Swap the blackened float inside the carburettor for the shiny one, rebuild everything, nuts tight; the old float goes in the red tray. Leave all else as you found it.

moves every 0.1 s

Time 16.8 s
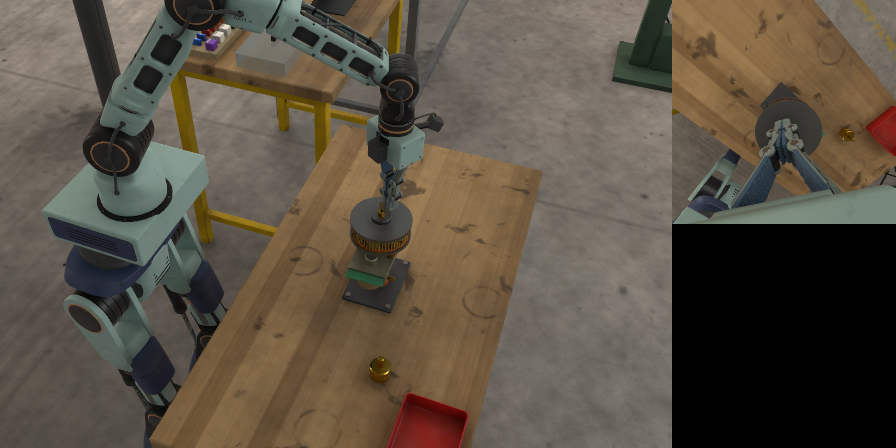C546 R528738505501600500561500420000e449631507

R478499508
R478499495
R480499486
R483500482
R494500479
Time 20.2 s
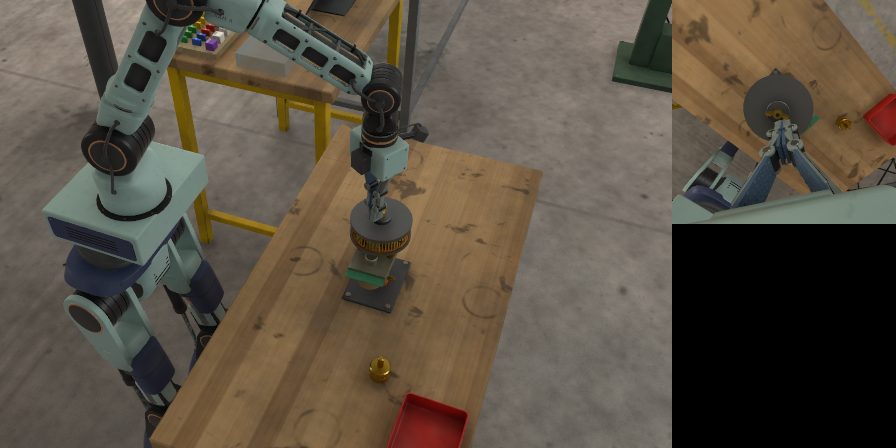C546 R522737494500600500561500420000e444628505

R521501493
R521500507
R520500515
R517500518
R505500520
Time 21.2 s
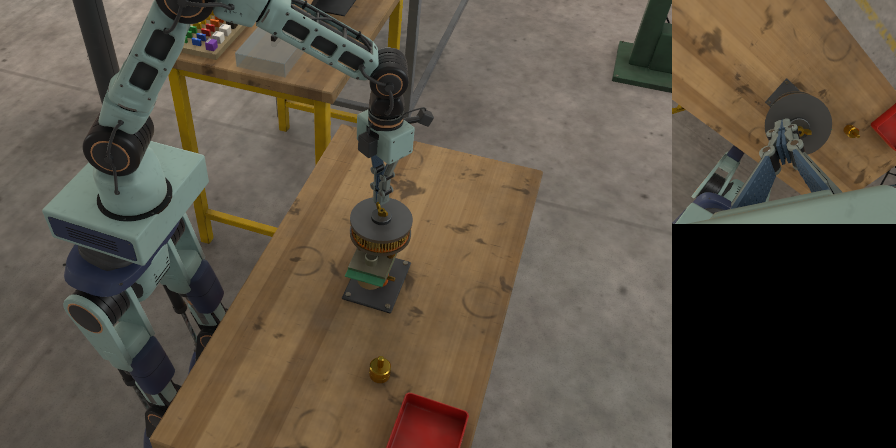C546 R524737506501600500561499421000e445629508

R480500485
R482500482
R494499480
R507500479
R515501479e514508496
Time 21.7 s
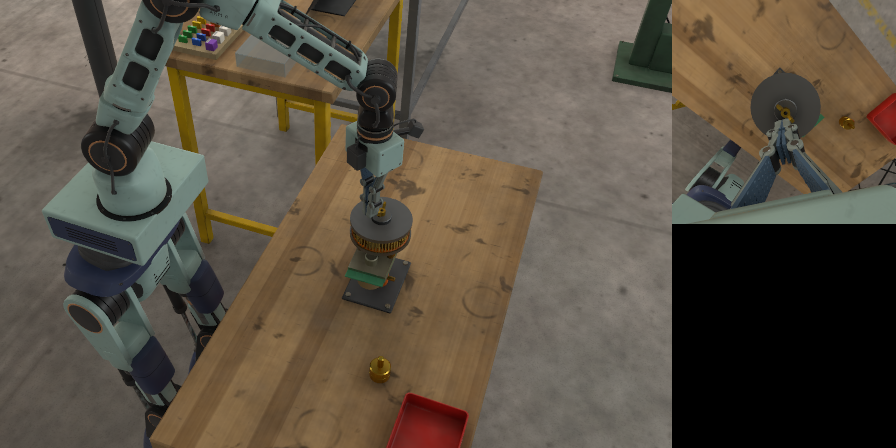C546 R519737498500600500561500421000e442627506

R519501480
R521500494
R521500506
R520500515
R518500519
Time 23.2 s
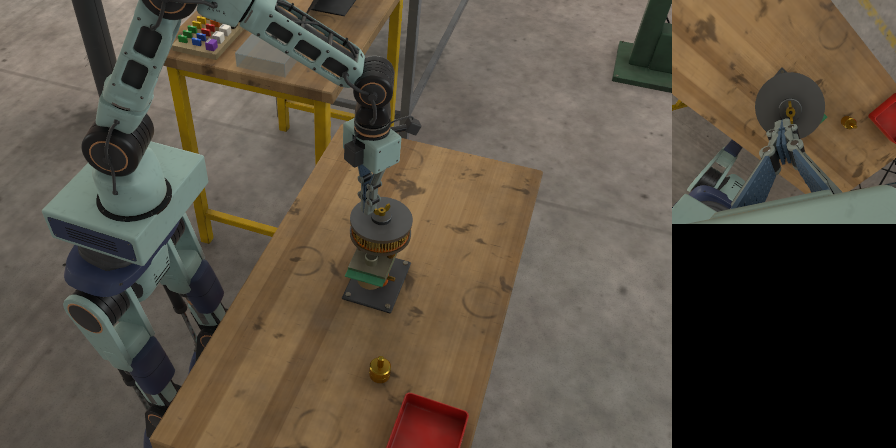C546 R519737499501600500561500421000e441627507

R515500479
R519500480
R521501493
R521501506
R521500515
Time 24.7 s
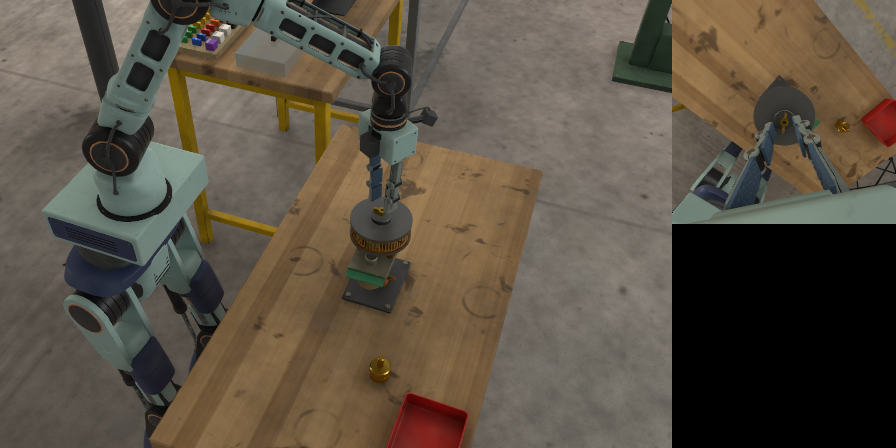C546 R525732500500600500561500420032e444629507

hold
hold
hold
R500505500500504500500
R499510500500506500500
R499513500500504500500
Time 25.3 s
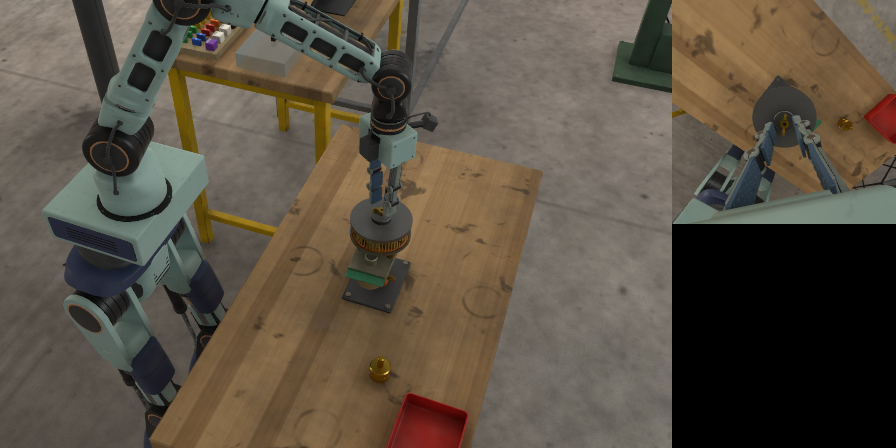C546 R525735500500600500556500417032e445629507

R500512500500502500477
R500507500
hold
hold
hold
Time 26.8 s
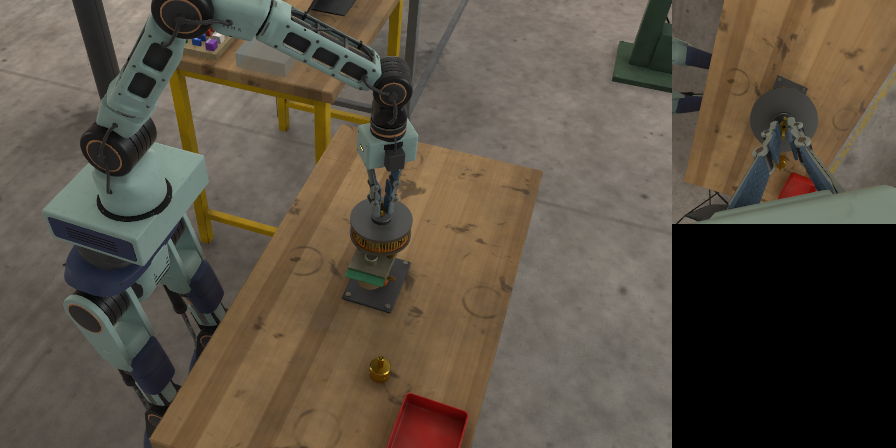C546 R525737500500600499592500539013e446630500

R500500500501471500500
R500500500501490500500
hold
hold
hold
R500498500
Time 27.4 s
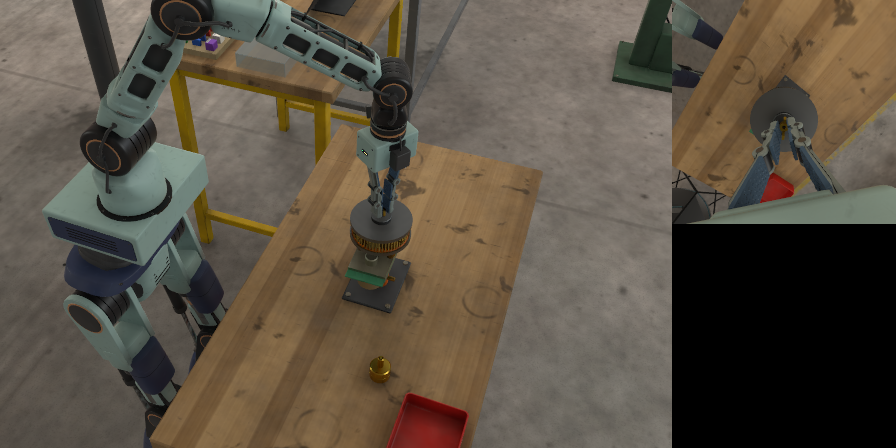C546 R525737500500600500584500554013e446630499

R500495500
R500494500
R500495500
R500495500
R500495500
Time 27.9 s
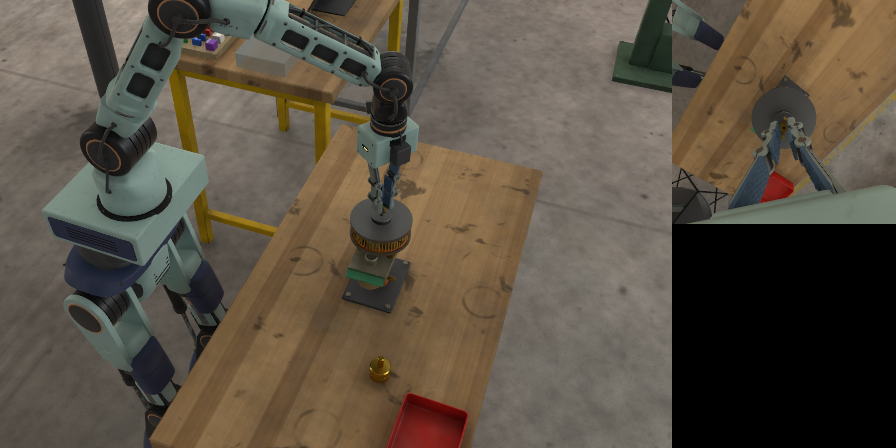C546 R525734500500600500584500554013e445630499

hold
hold
hold
R489497509500503500500
R476495520500507500500
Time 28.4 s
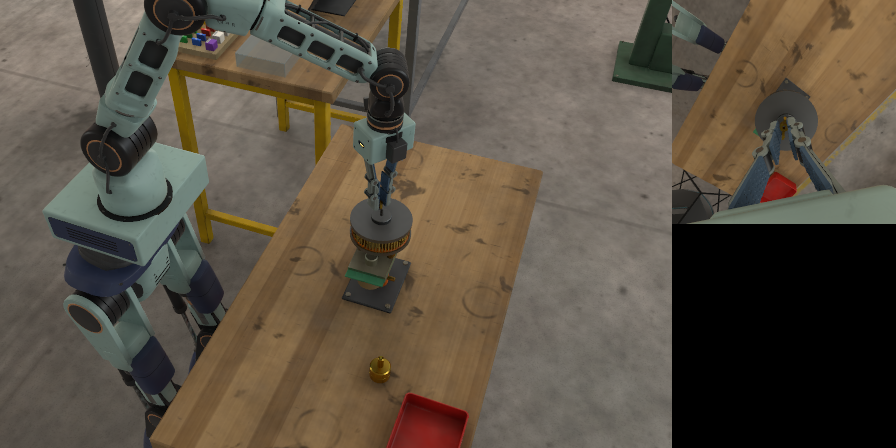C546 R522733502500600501586500551013e443629500

R466499529499513500500
R462507533499518500500
R463519531500521500500
R466530527501521501500
R472540522501521501500
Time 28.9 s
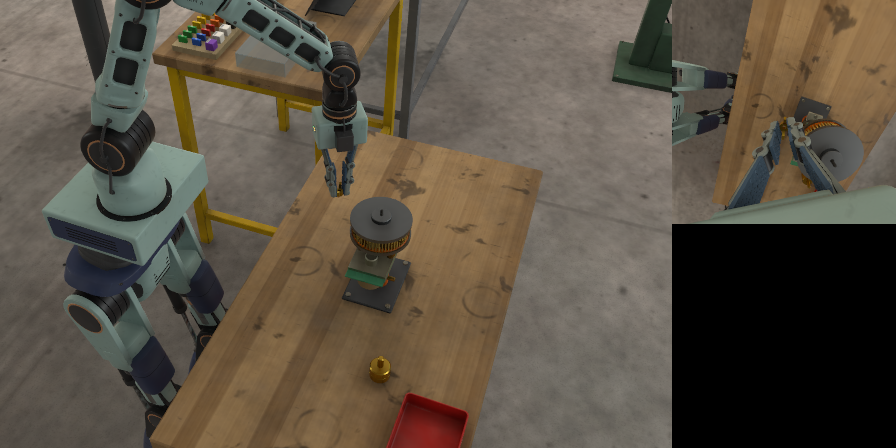C546 R503743518500600500598500518013e431623508

R478546518500521501500
R484549514500521500500
R488552511500521500500
R491554507500521500500
R494554505500520500500
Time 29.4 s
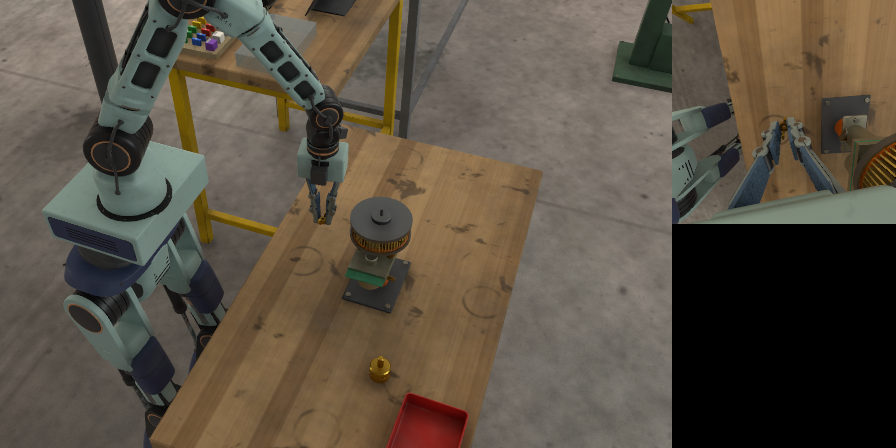C546 R496768524500600500598500483013e444629511

R497549503500516499500
R498543501500512499500
R499531500500507499500
R499521500
R500511500
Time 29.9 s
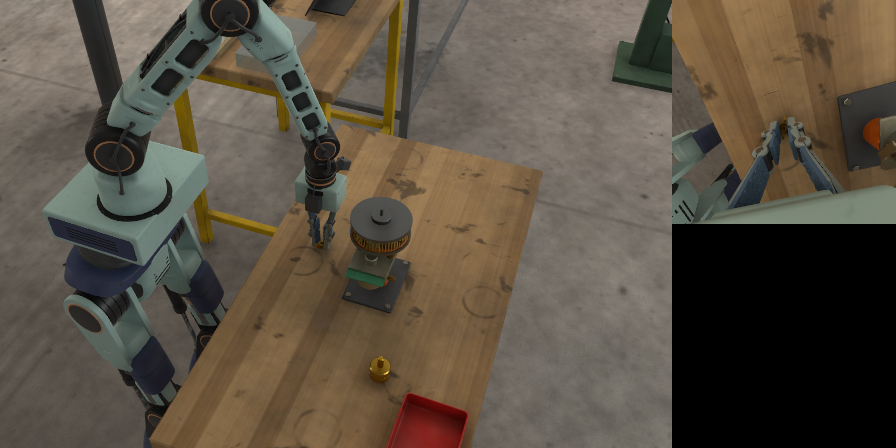C546 R495789525500600500593500464013e459639515

R500505500
hold
hold
R500500500
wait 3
R500500500500500500518
hold
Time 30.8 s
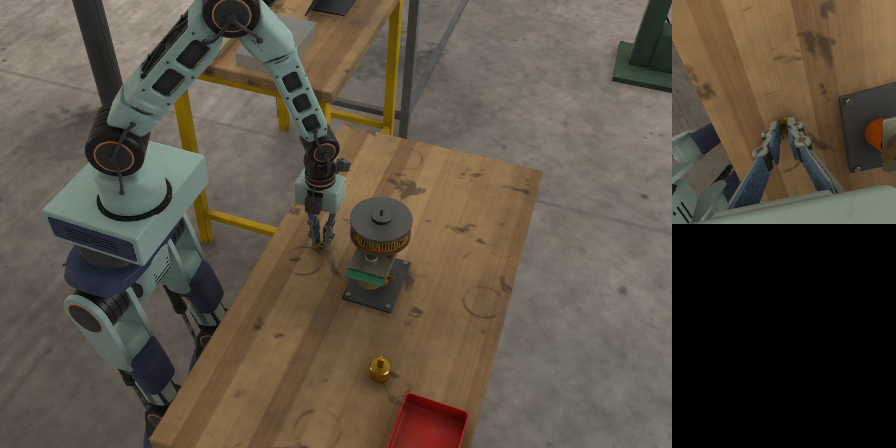C546 R495789525500600500593499464014e460639516

hold
hold
hold
hold
R500495500
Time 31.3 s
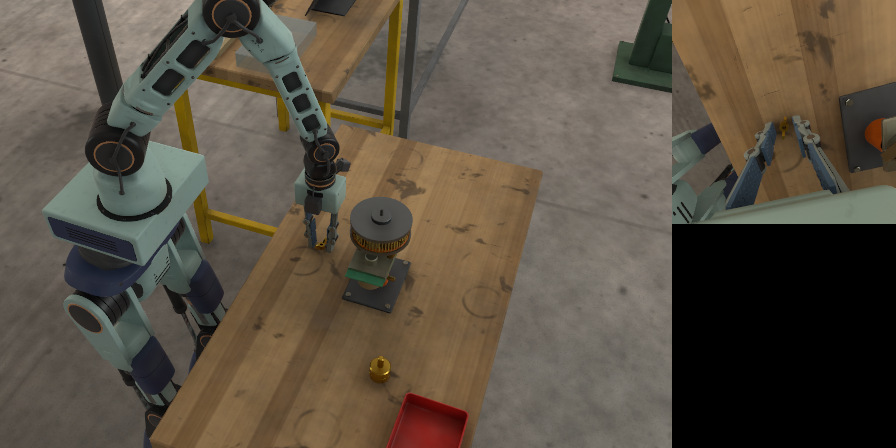C546 R495789525500600500593500464032e460639516

R500483501
R501468501500504500500
R501455499500511500500
R502449498500518500500
R503446497500523501500
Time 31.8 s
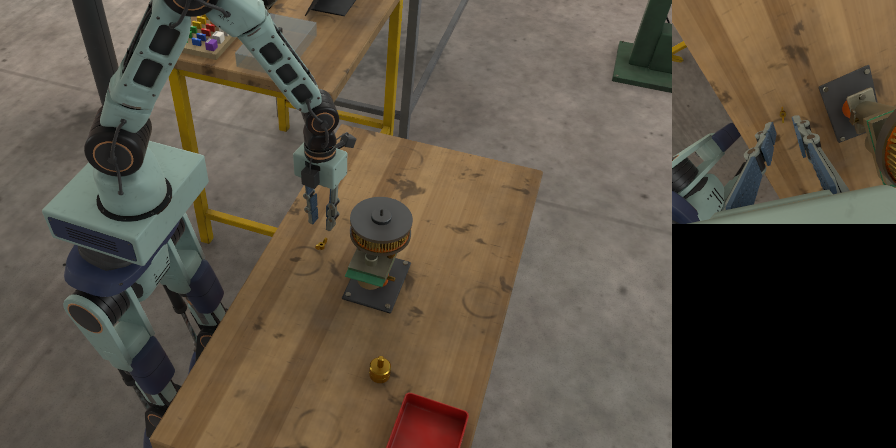C546 R495768524501600500585499447032e445629514

R505447496500524501500
R508447495500525501500
R511448492500526500500
R514450489500526500500
R519452484500525501540
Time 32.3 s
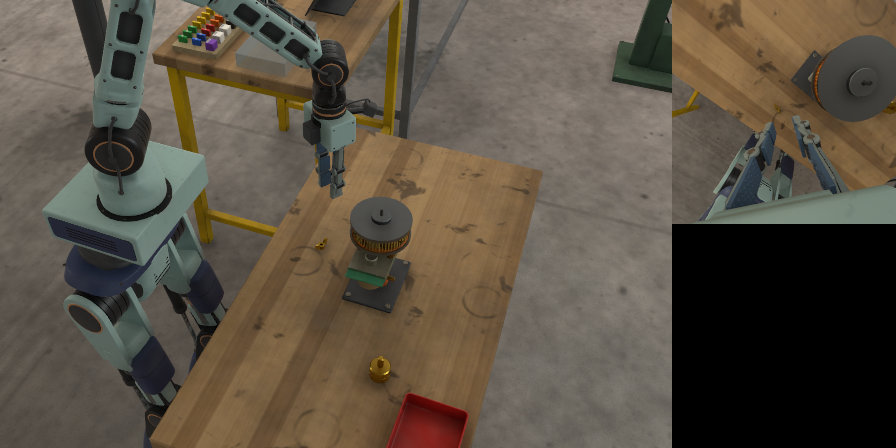C546 R500740520501600500551499414032e428622514

R524459480500524501540
R531467474500525500540
R536482470500525500540
R539498467500526500540
R537517469500525500540
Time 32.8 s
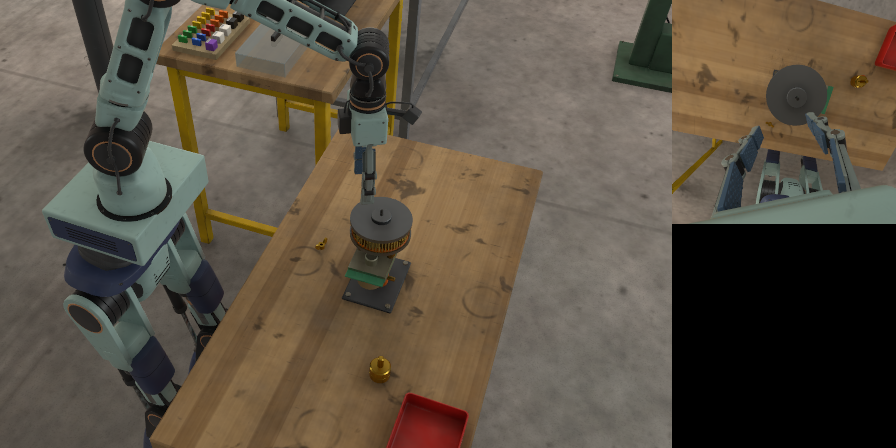C546 R518729505500600500507500400084e435624511

R529528475500521500540
R518531485499513500540
R508525493499506499533
R503513498
R500503499500501499500
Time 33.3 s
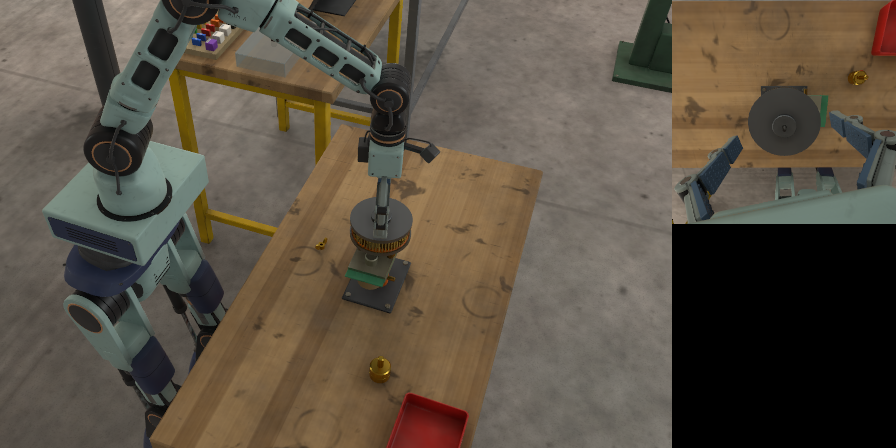C546 R525741500500600500490500400138e448631510

hold
hold
hold
R501511500
R501522500
R501528500
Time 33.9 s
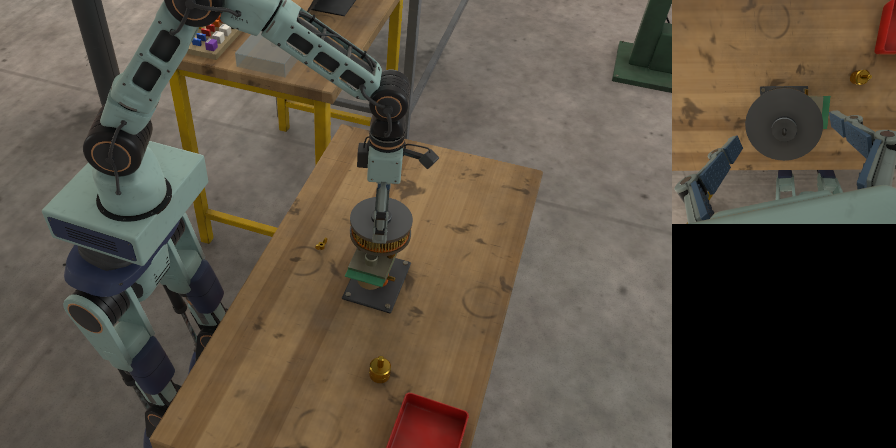C546 R525746500500600500490500401138e450632509

R501526500
R499522500
R499516500
R500508500
R501503500
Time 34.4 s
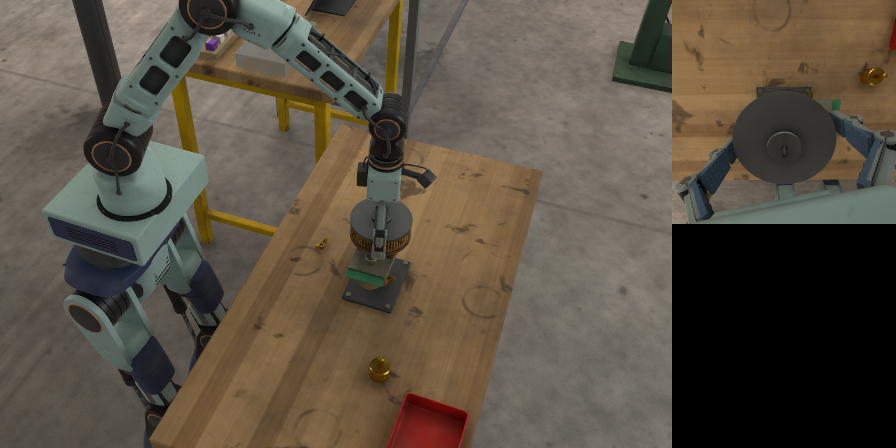C546 R525756500500600500490500401138e454635509

hold
R500500500
R500500500500500500474
hold
hold
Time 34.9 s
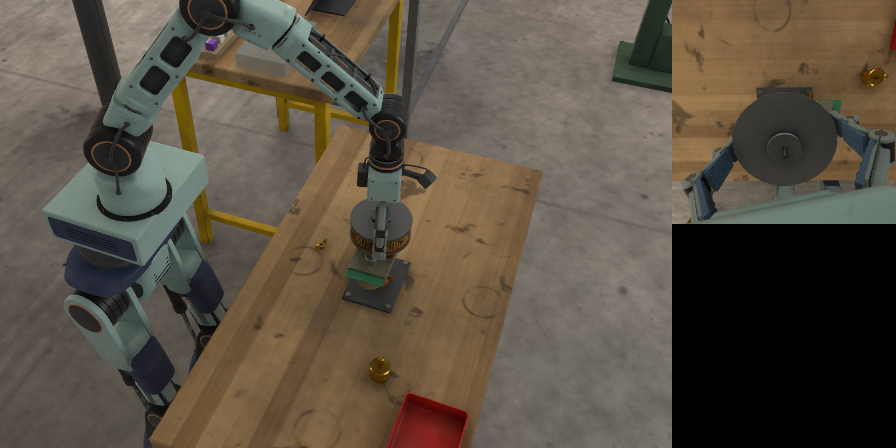C546 R525756500500600500490500401128e454635509

hold
hold
hold
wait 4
R499500499
hold
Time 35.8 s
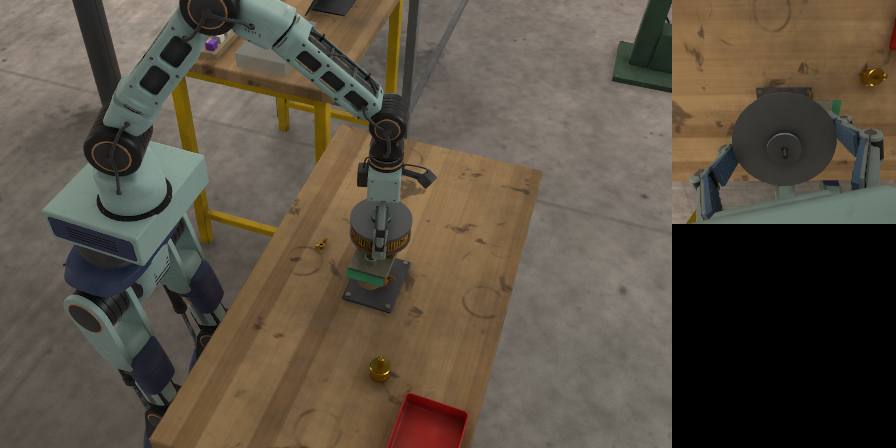C546 R525756500500600500490500401123e454635509

hold
hold
R500488500
R500474500
R500462500
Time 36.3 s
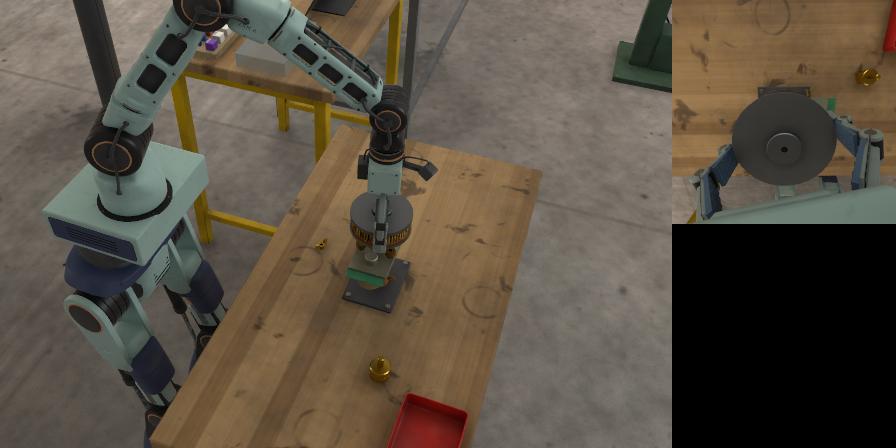C546 R525749499500600500490500401123e452633509

R500458500
R500463500
R500472500
R500484500
hold
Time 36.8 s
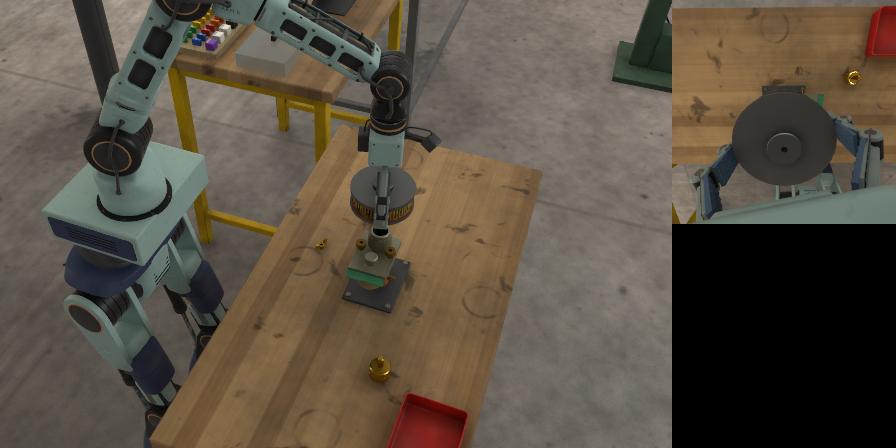C546 R525734499500600500490500401123e445629509

hold
hold
R502493511
R505488524
R509494538
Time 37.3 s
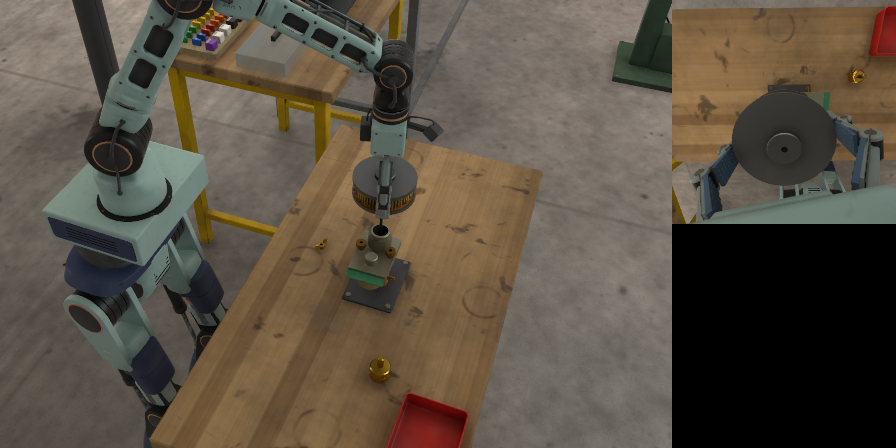C546 R527731506500600500489500401123e445629511

R511506547
R511518549
R510524546
R509531541
R508536539e519516520
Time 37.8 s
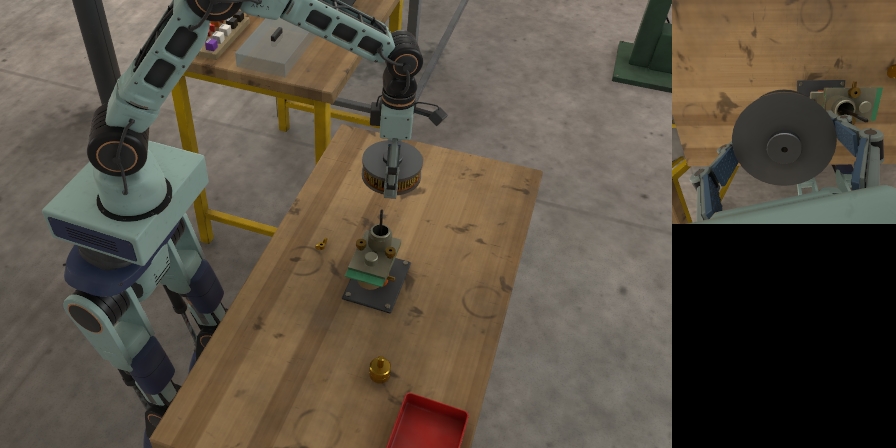C546 R532742529500600499489499401123e453635520

R507540535
R506543530
R505546523
R504549519
R504551515
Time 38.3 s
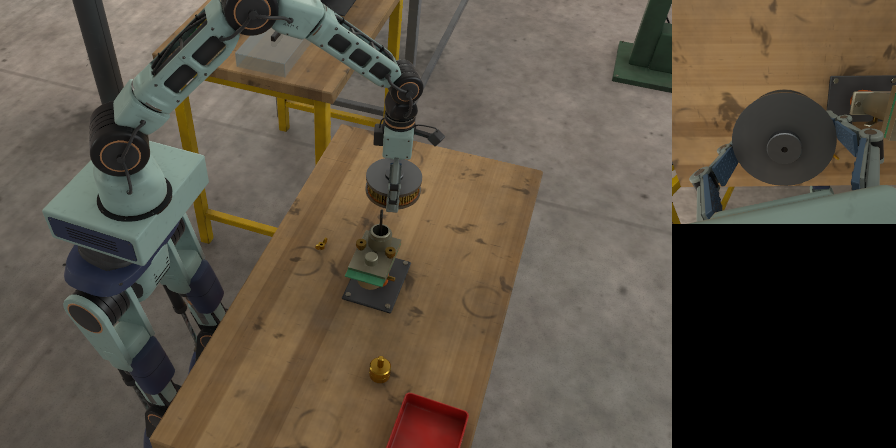C546 R535770545500600500490500401123e465647529

R503551512
R501546506
R500540503
R500528501
R500519500
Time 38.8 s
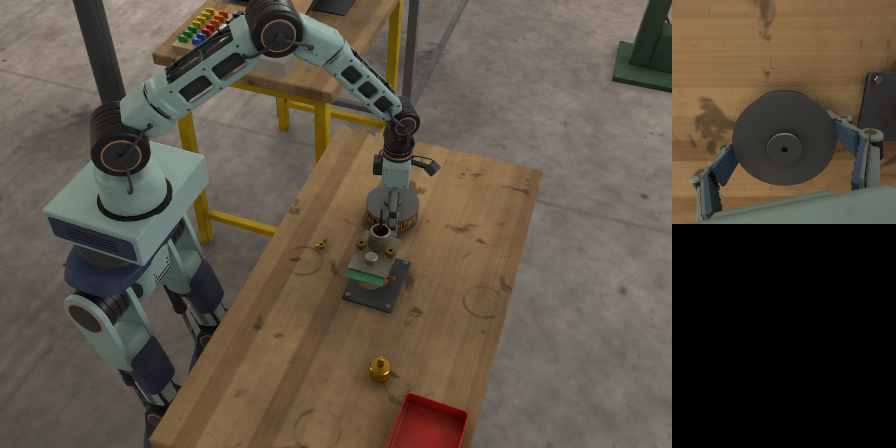C546 R536792548500600500490500401123e475660533

R500510500
R500504500
hold
hold
R500499500
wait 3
R500500500500500500515
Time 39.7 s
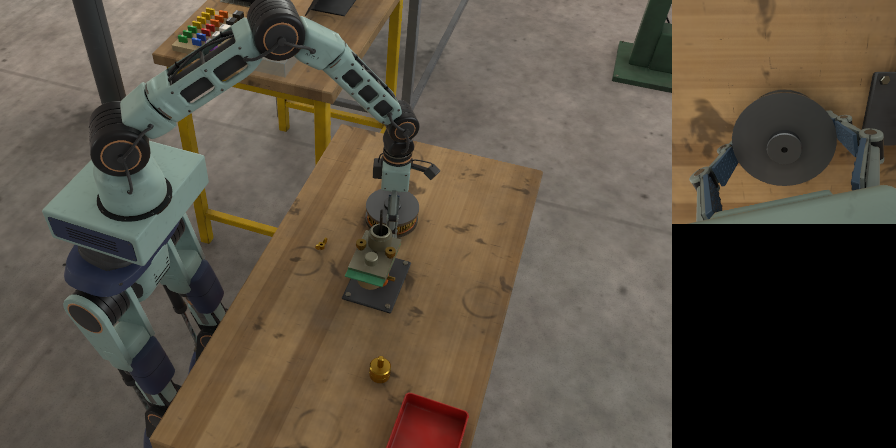C546 R536793548500600500490500401123e475661533

hold
hold
hold
R499495500
R499482500
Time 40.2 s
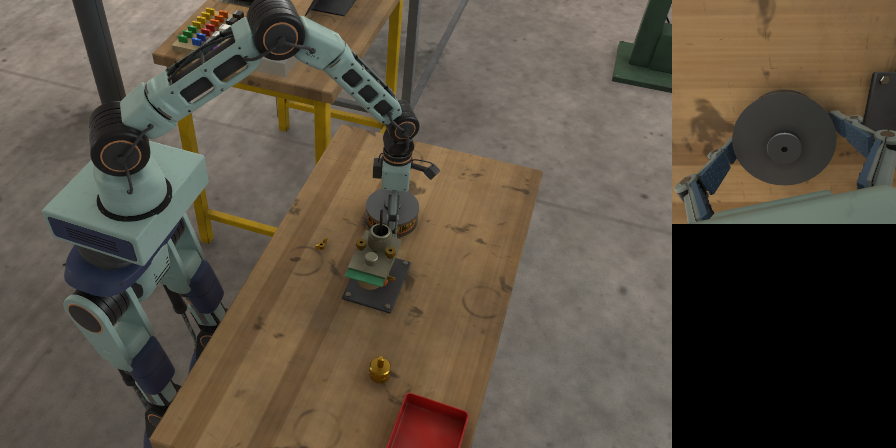C546 R536793548500600500490500401138e475661533

R499467499
R500454499
R499447497500502500500
R497445493500504501500
R495446489500505501500
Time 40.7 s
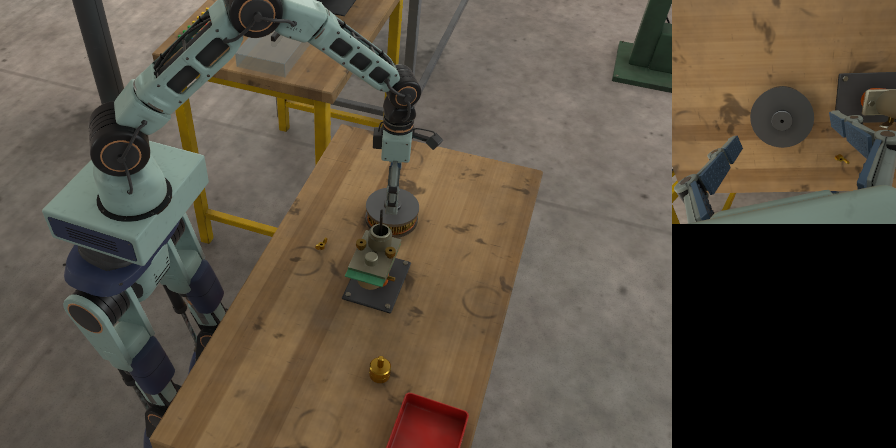C546 R535768546501600500487500401138e465647530

R494448483500505500500
R490452476500505500460
R486459469500505501460
R485465463500505501460
R482473456499505501460
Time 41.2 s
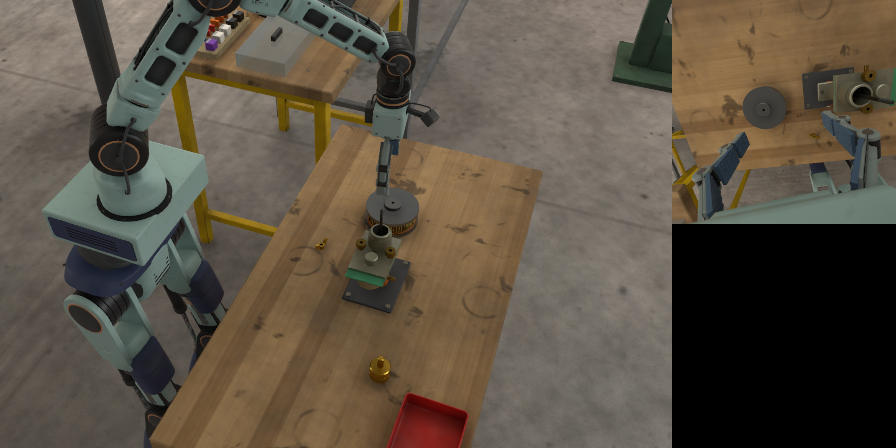C546 R529744532501600501477501403114e451633522

R480482452499505501460
R479492451500505501460
R479501450500505501460
R480510451500505501460
R482516458500504500470
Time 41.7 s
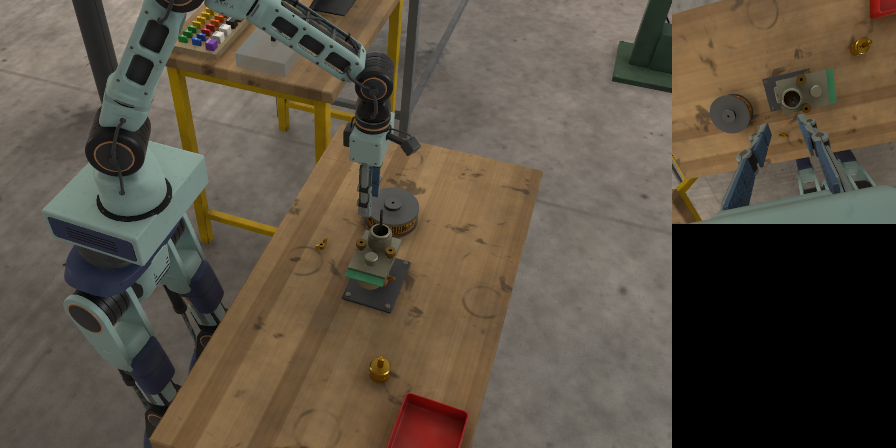C546 R518741505500600501468501405041e442627513

R488520470499502500500
R492518482499501500500
R497511492
hold
hold
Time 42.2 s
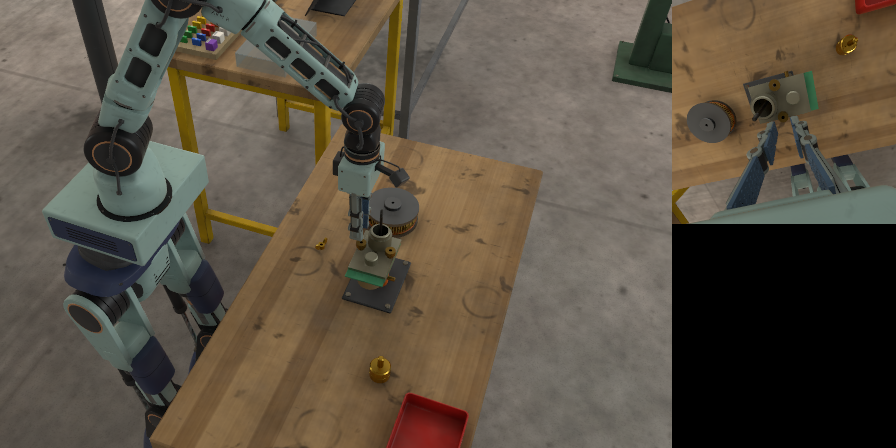C546 R514748496501600500466500406026e443628510

hold
hold
R500509501
R500519501500501501500
R500522500
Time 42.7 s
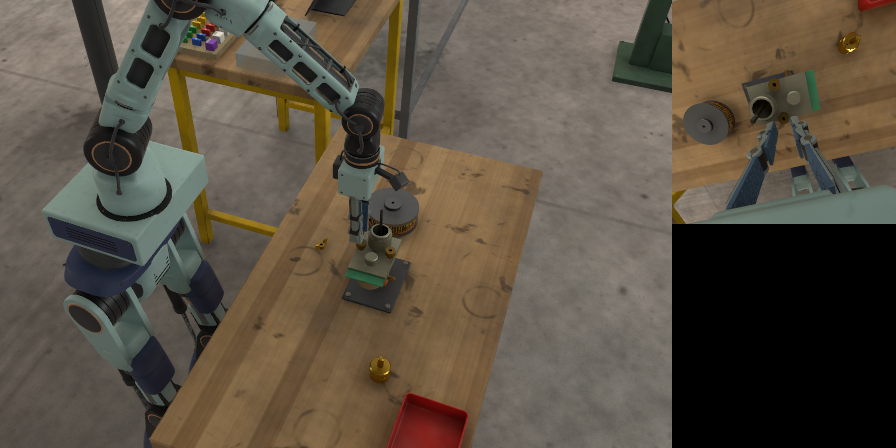C546 R514752497500600500466500406026e446629510

R500519500
R499512500
hold
hold
R500499500500500500488
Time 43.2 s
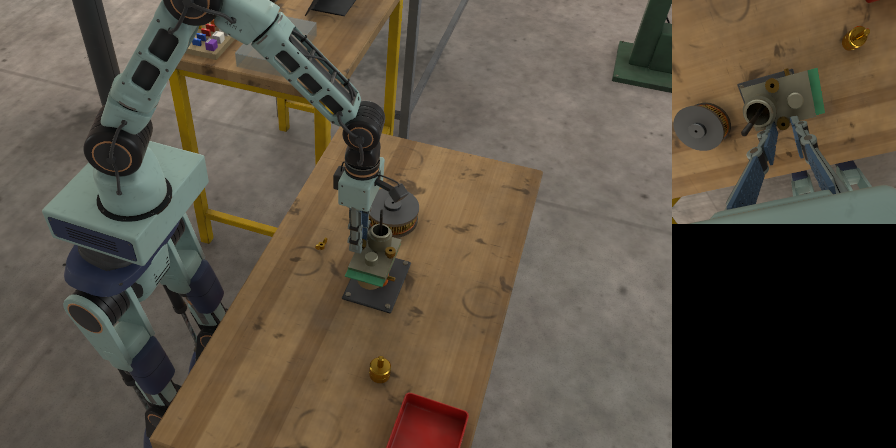C546 R514757496500600500465500406026e449631510

hold
hold
hold
hold
R500500500500500499492
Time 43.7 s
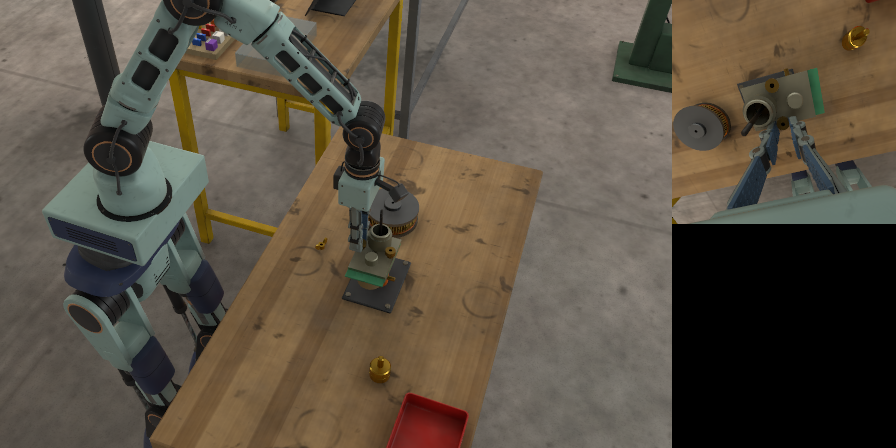C546 R514757496500600500465500406020e449631510

hold
R500500500500500500500
hold
hold
R500500499500478500500
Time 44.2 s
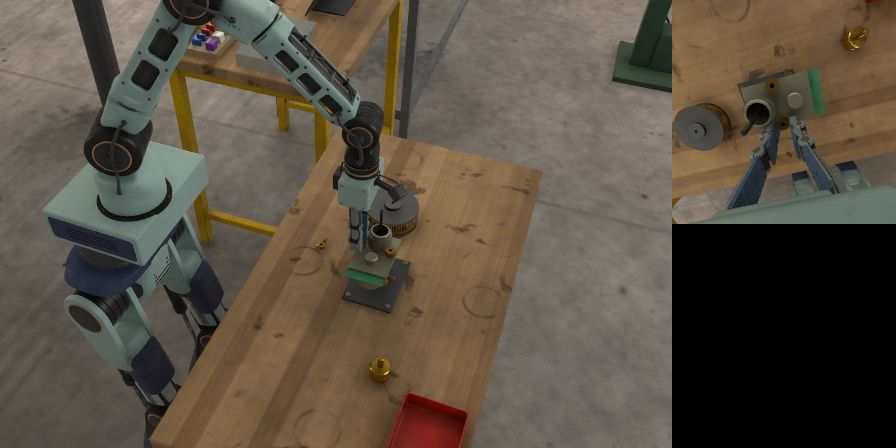C546 R514757496500600500469500405020e448631510

R500500498500456500500
R501500497501445500500
R501500497500442500500
R502500498500441500500
R502500498500448500510
